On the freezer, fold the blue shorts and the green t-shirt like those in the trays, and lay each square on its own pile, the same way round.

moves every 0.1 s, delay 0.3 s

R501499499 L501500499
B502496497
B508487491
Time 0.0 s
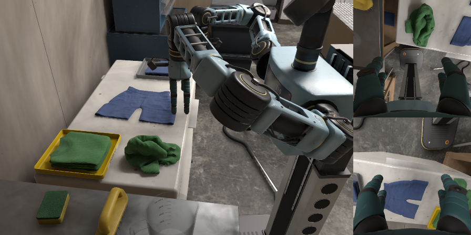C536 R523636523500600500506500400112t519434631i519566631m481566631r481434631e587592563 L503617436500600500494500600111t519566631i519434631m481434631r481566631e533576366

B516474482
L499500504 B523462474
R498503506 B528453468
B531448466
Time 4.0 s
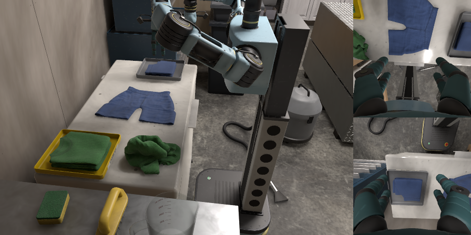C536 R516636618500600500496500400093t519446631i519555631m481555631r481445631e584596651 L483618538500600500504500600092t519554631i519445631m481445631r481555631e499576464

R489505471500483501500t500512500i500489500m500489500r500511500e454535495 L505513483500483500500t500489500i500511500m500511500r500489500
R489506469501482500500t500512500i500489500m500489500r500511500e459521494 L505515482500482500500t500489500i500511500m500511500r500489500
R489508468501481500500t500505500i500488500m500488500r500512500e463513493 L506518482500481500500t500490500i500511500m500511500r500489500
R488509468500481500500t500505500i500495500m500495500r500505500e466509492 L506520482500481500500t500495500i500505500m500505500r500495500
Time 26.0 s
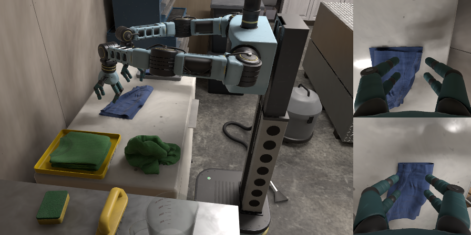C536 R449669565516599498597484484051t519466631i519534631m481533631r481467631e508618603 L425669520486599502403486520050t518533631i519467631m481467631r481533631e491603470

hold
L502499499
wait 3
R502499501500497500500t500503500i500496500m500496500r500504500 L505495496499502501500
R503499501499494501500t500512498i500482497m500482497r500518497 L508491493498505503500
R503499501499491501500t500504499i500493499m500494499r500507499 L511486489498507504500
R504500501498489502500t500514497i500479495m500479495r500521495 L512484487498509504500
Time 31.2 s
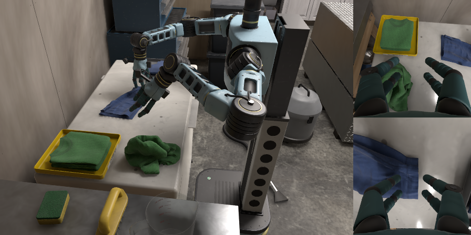C536 R456680569499600494522506597042t519471631i519529631m481529631r481470631e516623620 L466644464437577507507497600050t518533631i519467631m481467631r481533631e547610400

R501509501
R502513501499500500500
R502514500
R502514500
R502513501
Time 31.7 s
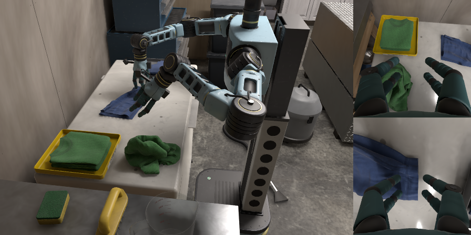C536 R456681569499600494522506597042t519471631i519529631m481529631r481470631e517624620 L466644464437577507507497600050t518533631i519467631m481467631r481533631e547609400

R501509501
R501505501
hold
hold
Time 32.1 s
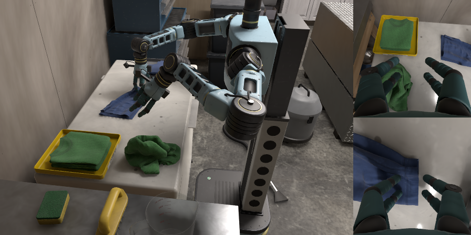C536 R456686569500600493522507597042t519471631i519529631m481529631r481471631e517626620 L466644464437577507507497600050t518533631i519467631m481467631r481533631e547609400

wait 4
R501500501
hold
hold
hold
R501501501
R501502501
hold
hold
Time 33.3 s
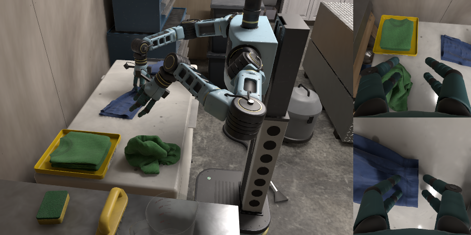C536 R456687569499600493522507597042t519470631i519529631m481529631r481471631e517626620 L466644464437577507507497600050t518533631i519467631m481467631r481533631e547609400

R501501500
R501501500
R501502500
hold
hold
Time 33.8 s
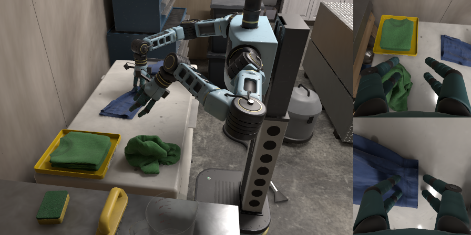C536 R456688569499600493522507597042t519470631i519529631m481529631r481470631e517627620 L466644464437577507507497600050t518533631i519467631m481467631r481533631e547609400

R501502501
hold
Ri500501501
R501502500
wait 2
R501503501t500505500i500495501m500496501r500505500
Ri500495500
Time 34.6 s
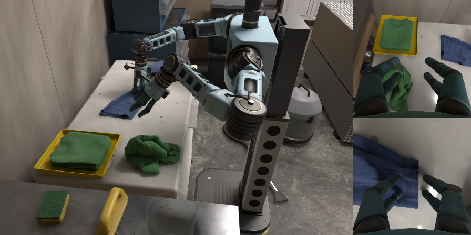C536 R456688569499600493522507597042t519470631i519529631m481529631r481471631e517627620 L467644464437577507507497600050t518533631i519467631m481467631r481533631e547609400

Rt500505500m500496500r500505500
R501502500t500505500i500494500m500495500r500505500
R501502500t500505500m500494500r500505500
Rt500505500i500495500r500505500
Rt500506500i500495500m500495500r500505500
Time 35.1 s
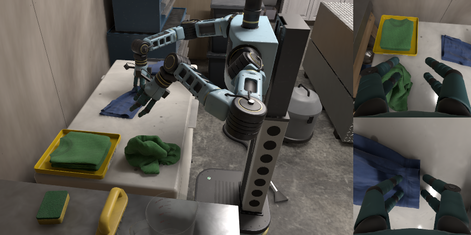C536 R456688570499600493522507597037t519474631i519528631m481526631r481474631e517627620 L467644464437577507507497600050t518533631i519467631m481467631r481533631e547609400

Rt500506500i500495500m500494500r500505500
R502503501t500506500i500495500m500494500r500505500
Rt500506500i500494500m500494500r500505500
Rt500506500i500494500m500494500r500505500
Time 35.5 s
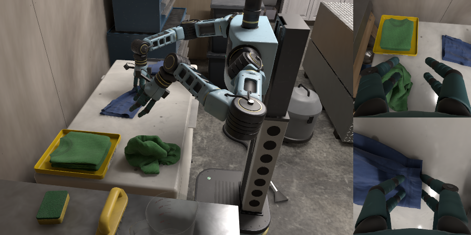C536 R456688569499600493522507597027t519480631i519523631m481520631r481479631e517627620 L466644464437577507507497600050t518533631i519467631m481467631r481533631e547609400

R501503502t500501500i500494500m500494500r500506500
R501503502t500500499i500494499m500493499
Ri500493499m500492499r500507499
Ri500493499m500492499r500502499
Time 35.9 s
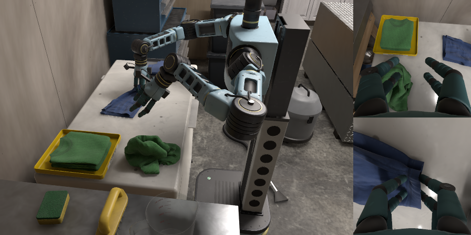C536 R456688569499600492522508597020t519483632i519519632m481516632r481482631e517627620 L467644464437577507507497600050t518533631i519467631m481467631r481533631e547609400

R501502501
Ri500493500m500498499
Rt500501500i500493499
R501503501i500493499r500502499
Rt500501500
Rt500511496i500481491m500481491r500518493
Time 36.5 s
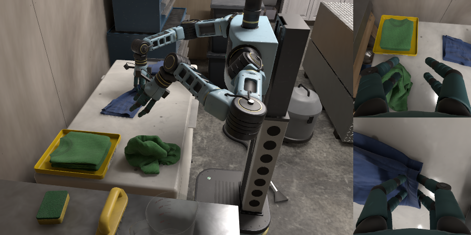C536 R456688569499600492522508597016t519482631i519514632m481511632r481481632e517627620 L466644464437577507507497600050t518533631i519467631m481467631r481533631e547609400

R501502501t500522490i500467480m500467480r500533483
Rt500529484i500459468m500459469r500542472
R501502501i500465472m500465472r500537474
hold
R502503501
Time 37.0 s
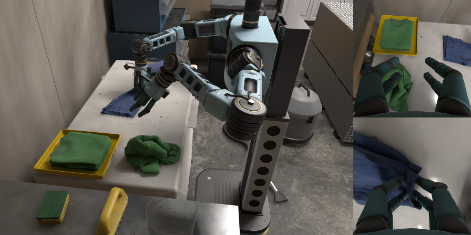C536 R456688569499600493522507597002t518486629i519504629m481505629r481487630e517627620 L466644464437577507507497600050t518533631i519467631m481467631r481533631e547609400

hold
hold
R501502501t500524487
hold
R501503501
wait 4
R502502501
hold
R501503501
R501503501
hold
hold
hold
R501499500
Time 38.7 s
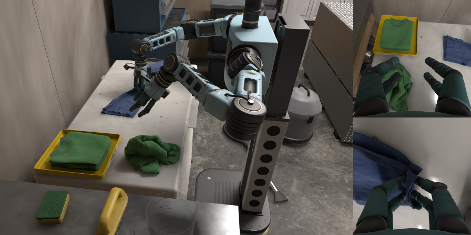C536 R456688569499600492522507597002t518486629i519504629m481504629r481487630e517627620 L466644464437577507507497600050t518533631i519467631m481467631r481533631e547609400

R501495500
R501490499
R501486498
R500482497500501500500
R500481496
R499481496
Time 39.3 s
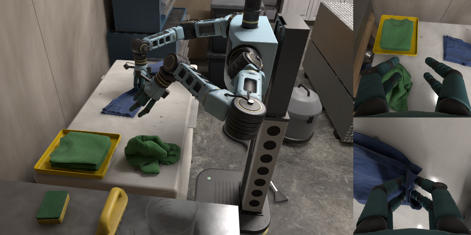C536 R456687569499600493522507597002t518487629i519504629m481504629r481487630e517626620 L466644464437577507507497600050t518533631i519467631m481467631r481533631e547609400

R500482497
R500484497
R500486498
R501491499501500500500
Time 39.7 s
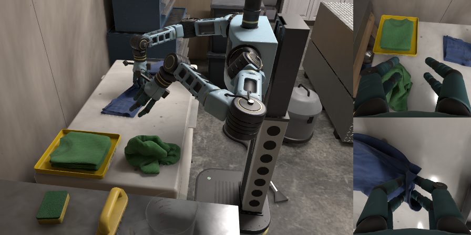C536 R455681568499600493523507597002t518487629i519504629m481504629r481487630e516624619 L466644464437577507507497600050t518533631i519467631m481467631r481533631e547610400

hold
hold
hold
hold
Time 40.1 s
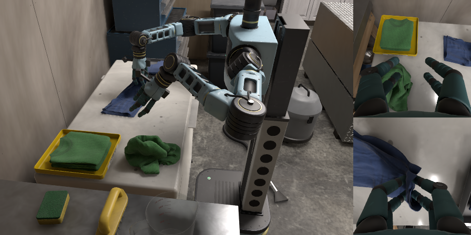C536 R455676567499600493523507597002t518487629i519504629m481504629r481487630e515622619 L466644464437577507507497600050t518533631i519467631m481467631r481533631e547609400

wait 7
R500494498
R500488495
R499483492500501500500
R499480491
